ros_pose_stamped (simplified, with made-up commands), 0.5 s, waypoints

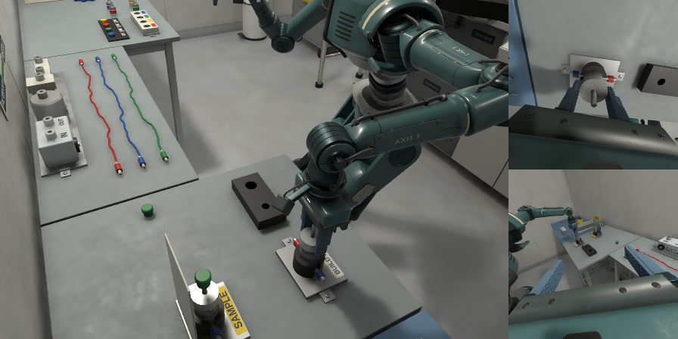R 402 -93 307, 11 98 -17, 99 -10 4, 110. L 294 588 94, 0 0 -100, 28 -96 0, 45. Base. Camera 453 1041 650, -8 -76 -65, -100 8 2
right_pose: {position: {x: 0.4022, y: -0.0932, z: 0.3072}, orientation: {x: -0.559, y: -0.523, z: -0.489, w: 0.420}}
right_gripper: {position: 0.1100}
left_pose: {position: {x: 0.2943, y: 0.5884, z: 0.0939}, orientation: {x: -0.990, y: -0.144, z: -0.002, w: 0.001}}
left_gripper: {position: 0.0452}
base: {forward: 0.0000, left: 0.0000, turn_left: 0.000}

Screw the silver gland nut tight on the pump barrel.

right_pose: {position: {x: 0.4026, y: -0.0925, z: 0.3071}, orientation: {x: -0.559, y: -0.523, z: -0.488, w: 0.420}}
left_pose: {position: {x: 0.2941, y: 0.5893, z: 0.0915}, orientation: {x: -0.980, y: -0.198, z: 0.000, w: 0.002}}
left_gripper: {position: 0.0602}
base: {forward: 0.0000, left: 0.0001, turn_left: 0.000}
